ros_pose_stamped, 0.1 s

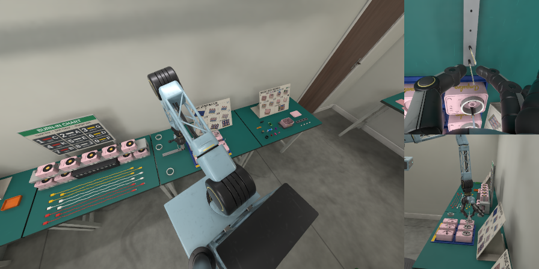R 666 -65 872, 11 -2 -99, 97 -22 11, 17, tips 0 -21 176, 30 124 157, 0 19 178, -30 120 161. Camera 2 161 1935, 49 -34 -80, -57 -82 0
pose: {position: {x: 0.6656, y: -0.0652, z: 0.8721}, orientation: {x: 0.780, y: 0.623, z: 0.036, w: 0.042}}
gripper: {position: 0.0167}
thumb: {thumb_x: 0.0000, thumb_y: -0.0215, thumb_z: 0.1756}
index: {index_x: 0.0303, index_y: 0.1244, index_z: 0.1571}
middle: {middle_x: 0.0000, middle_y: 0.0185, middle_z: 0.1779}
ring: {ring_x: -0.0303, ring_y: 0.1203, ring_z: 0.1609}

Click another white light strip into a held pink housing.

pose: {position: {x: 0.6658, y: -0.0650, z: 0.8499}, orientation: {x: 0.780, y: 0.623, z: 0.039, w: 0.042}}
gripper: {position: 0.0094}
thumb: {thumb_x: 0.0000, thumb_y: -0.0175, thumb_z: 0.1756}
index: {index_x: 0.0303, index_y: 0.1237, index_z: 0.1573}
middle: {middle_x: 0.0000, middle_y: 0.0135, middle_z: 0.1779}
ring: {ring_x: -0.0303, ring_y: 0.1243, ring_z: 0.1571}
